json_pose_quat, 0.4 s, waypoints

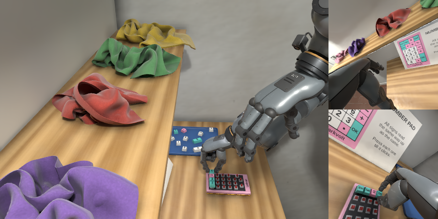R 425 -346 45, 1 0 -100, 74 -67 1, 3, tips 16 32 123, 25 60 125, 6 44 72, -13 40 65. L 500 0 393, 0 0 -100, -100 0 0, 96, tips 17 13 122, 29 -106 123, 6 -107 125, -18 -107 121. Camera 825 399 715, -27 -84 -47, -95 32 -3
{"right": {"position": [0.425, -0.346, 0.045], "rotation": [0.003, 0.913, 0.407, 0.003], "gripper": 0.003, "thumb": [0.016, 0.032, 0.123], "index": [0.025, 0.060, 0.125], "middle": [0.006, 0.044, 0.072], "ring": [-0.013, 0.040, 0.065]}, "left": {"position": [0.500, 0.000, 0.393], "rotation": [0.000, 0.707, -0.707, 0.000], "gripper": 0.096, "thumb": [0.017, 0.013, 0.122], "index": [0.029, -0.106, 0.123], "middle": [0.006, -0.107, 0.125], "ring": [-0.018, -0.107, 0.121]}}

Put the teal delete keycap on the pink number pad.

{"right": {"position": [0.425, -0.347, 0.045], "gripper": 0.002, "thumb": [0.017, 0.032, 0.123], "middle": [0.006, 0.044, 0.073]}, "left": {"rotation": [0.000, 0.708, -0.707, 0.000]}}
